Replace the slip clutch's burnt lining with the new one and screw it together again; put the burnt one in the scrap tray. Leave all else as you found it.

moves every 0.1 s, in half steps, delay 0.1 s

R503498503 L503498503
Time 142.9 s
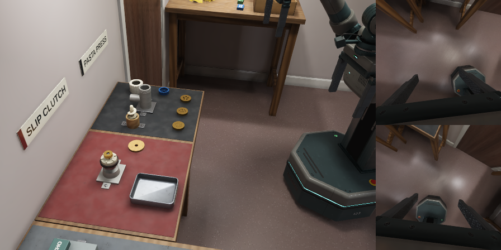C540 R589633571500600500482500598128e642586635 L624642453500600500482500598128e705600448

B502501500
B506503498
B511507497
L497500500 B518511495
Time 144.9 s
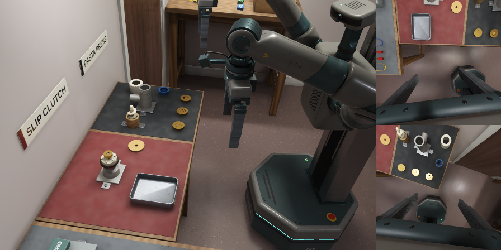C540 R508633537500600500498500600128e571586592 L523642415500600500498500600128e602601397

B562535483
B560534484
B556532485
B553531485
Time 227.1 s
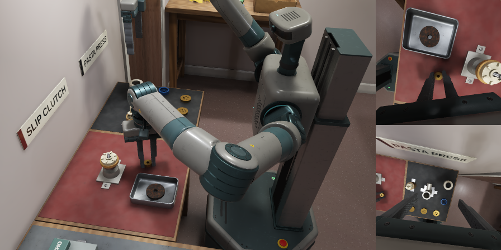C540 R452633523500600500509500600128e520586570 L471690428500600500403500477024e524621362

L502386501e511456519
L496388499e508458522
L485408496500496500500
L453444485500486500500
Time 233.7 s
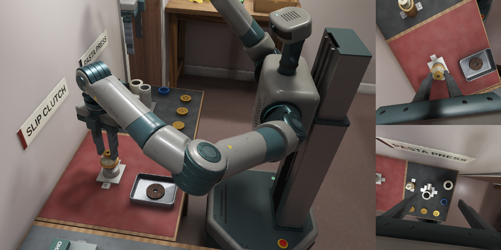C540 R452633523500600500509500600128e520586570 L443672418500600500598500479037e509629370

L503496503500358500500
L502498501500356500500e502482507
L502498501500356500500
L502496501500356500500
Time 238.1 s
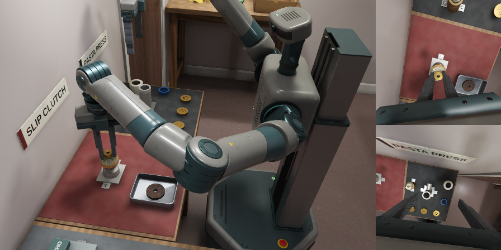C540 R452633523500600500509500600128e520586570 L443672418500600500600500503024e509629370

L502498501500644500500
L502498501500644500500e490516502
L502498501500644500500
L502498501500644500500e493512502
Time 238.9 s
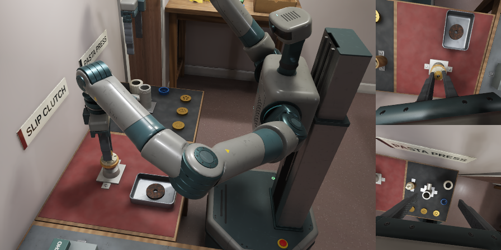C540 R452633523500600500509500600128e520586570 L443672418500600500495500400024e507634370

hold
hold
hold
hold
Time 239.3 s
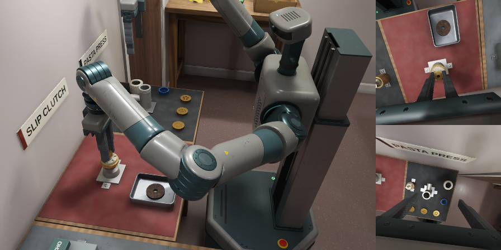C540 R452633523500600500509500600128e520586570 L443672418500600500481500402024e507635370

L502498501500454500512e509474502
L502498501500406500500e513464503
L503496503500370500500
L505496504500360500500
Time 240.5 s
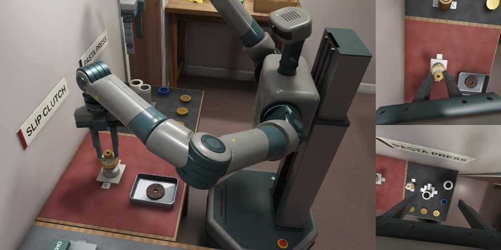C540 R452633523500600500509500600128e520586570 L443672418500600500595500531036e511624371

L502498501498358499500
L503496503500356500500
L503498503500356500500e504480508
L502498501500356500500
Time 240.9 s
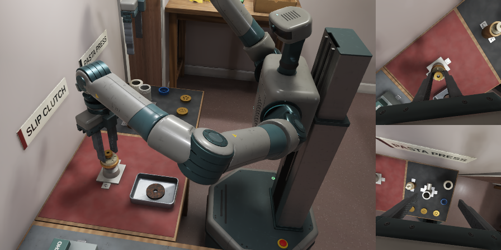C540 R452633523500600500509500600128e520586570 L443672418500600500541500591036e512621371

L502496501500358500500e507476511
L503496503500358500500
L503496503500360500500
L503498503500364500500
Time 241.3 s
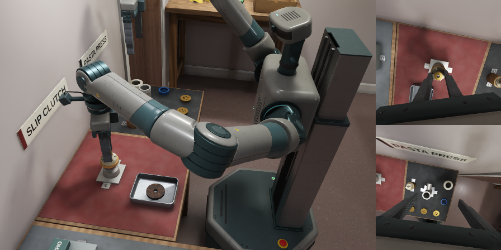C540 R452633523500600500509500600128e520586570 L443672418500600500461500592036e514618372

L502498501500364500500
L502498501500362500500
L502498501500358500500e506478512
L503496503500358500500
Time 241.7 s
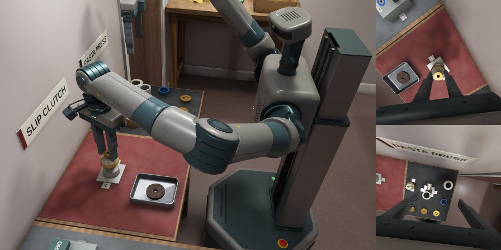C540 R452633523500600500509500600128e520586570 L443672418500600500407500536036e515615373

L503496503500358500500e509470515
L502496501500360500500
L502498501500394500500
L502498501499438502500
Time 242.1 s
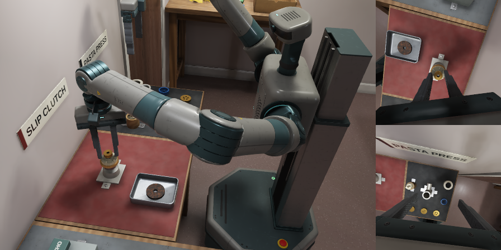C540 R452633523500600500509500600128e520586570 L443672418501600500409501460036e516610375

hold
L503498503499494502463
L503498503500500500500
hold
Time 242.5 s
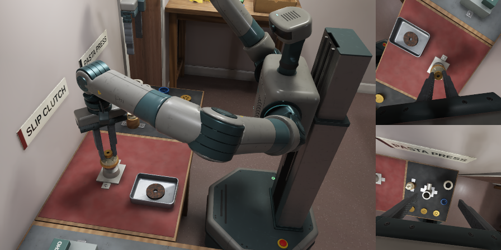C540 R452633523500600500509500600128e520586570 L443672418500600500413500450025e517610375

hold
L502498501500504500500
L502498501500538500500
L502498501500582500500e491516495
L502498501500620500500
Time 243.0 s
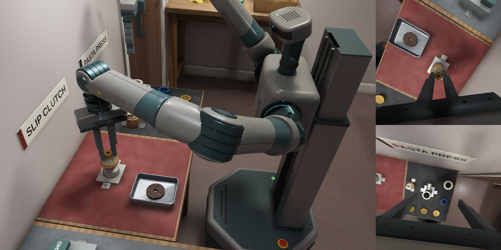C540 R452633523500600500509500600128e520586570 L443672418500600500408500460025e516611375

L502498501500638500500e488524493
L502498501500642500500
L502498501500644500500
L502498501500644500500e487526494
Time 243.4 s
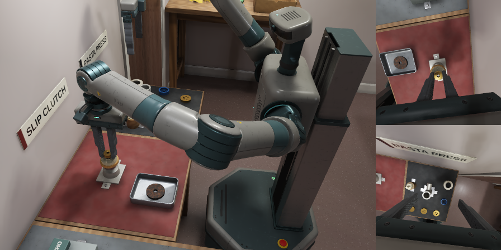C540 R452633523500600500509500600128e520586570 L443672418500600500407500536025e515615373

L502498501500644500500
L502498501500642500500
L502498501500642500500e487524497
L502498501500644500500
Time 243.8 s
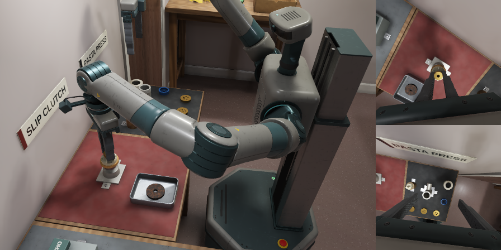C540 R452633523500600500509500600128e520586570 L443672418500600500464500593025e513620372

L502498501500644500500
L502498501500644500500e487520500
L500498503500644500500
L500498503500644500500
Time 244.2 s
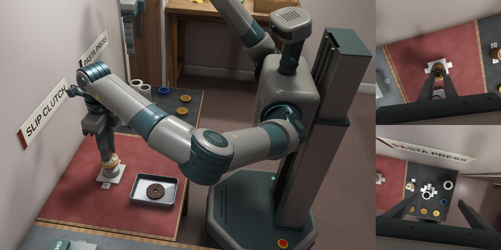C540 R452633523500600500509500600128e520586570 L443672418500600500545500589025e512623371

L500498503500644500500e489518501
L500498503500642500500
L500498503500642500500
L500498503500644500500e490518500
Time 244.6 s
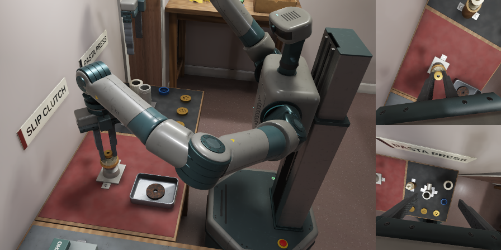C540 R452633523500600500509500600128e520586570 L443672418500600500596500527025e510626371

L500496503500644500500
L502496504500644500500
L503496503500644500500e492516501
L503496503500644500500
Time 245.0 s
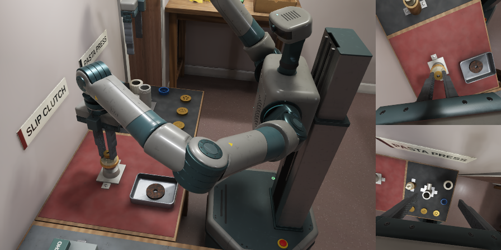C540 R452633523500600500509500600128e520586570 L443672418500600500585500447025e509629370

L503496503500644500500
L503496503500644500500e490516502
L503496503500640500500
L503496503500606500500
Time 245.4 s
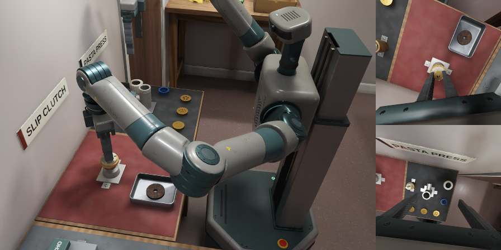C540 R452633523500600500509500600128e520586570 L443672418500600500517500402025e508632370

L503496503500560500500
L503496503500524500500
hold
hold
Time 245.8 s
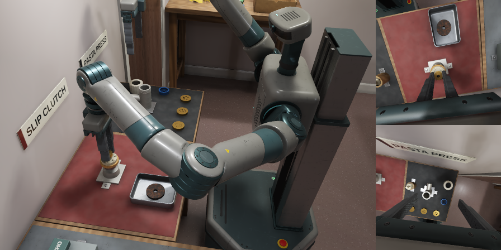C540 R452633523500600500509500600128e520586570 L443672418500600500481500402025e507633370

hold
L503496503500454500512e503488503
L503496503500406500500e512468504
L503496503500370500500
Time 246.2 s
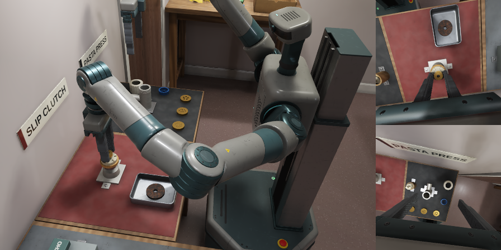C540 R452633523500600500509500600128e520586570 L443672418500600500501500400037e508631370

L503498500500360500500e511468506
L502498501500358500500
L502498501500356500500
L502498501500356500500e503484505
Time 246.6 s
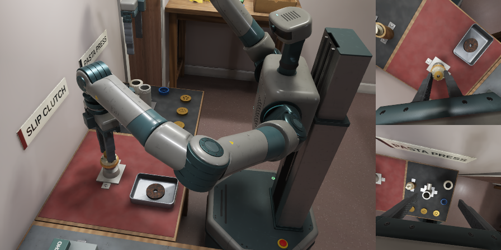C540 R452633523500600500509500600128e520586570 L443672418500600500574500433037e510626371

L502498501500356500500
L502498501500356500500e506480505
L503496503500356500500
L504498501500356500500e508478506
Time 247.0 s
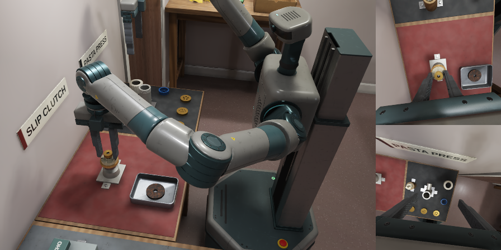C540 R452633523500600500509500600128e520586570 L443672418500600500599500510037e511623371

L503496503500358500500
L502498501500358500500
L502496501500358500500e505480509
L502498501500360500500
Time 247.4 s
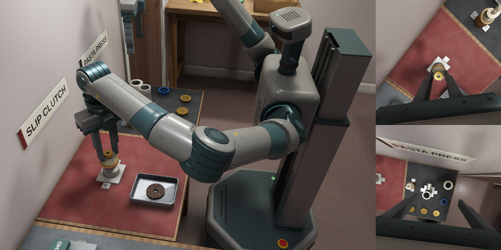C540 R452633523500600500509500600128e520586570 L443672418500600500560500580037e513620372

L502496501500364500500
L503498503500364500500
L503498503500362500500
L503498503500358500500e502482510
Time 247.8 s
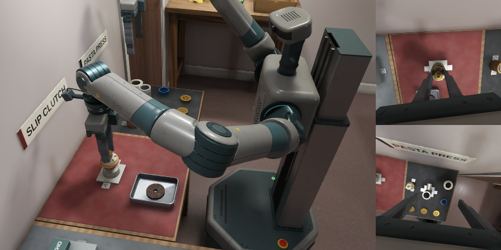C540 R452633523500600500509500600128e520586570 L443672418500600500484500599037e514617373

L502496501500358500500
L502496501500356500500e506474512
L503496503500356500500
L503498503500356500500e507470516
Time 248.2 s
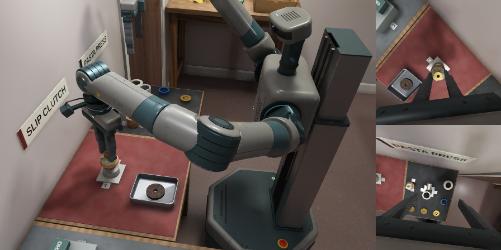C540 R452633523500600500509500600128e520586570 L443672418500600500416500555037e515613374

L503498503500360500500
L502498501500394500500
L502496501500440500500
hold
